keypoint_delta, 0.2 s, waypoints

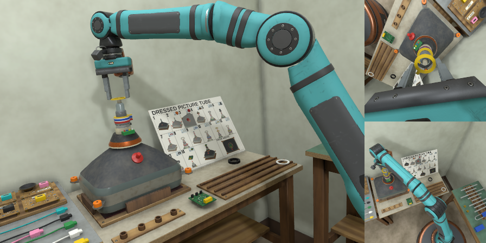R -225 77 926, 0 100 0, -100 0 8, 52. Camera 433, -2 20 98, 99 10 0

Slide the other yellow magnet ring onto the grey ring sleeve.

R501530499491500501507499501
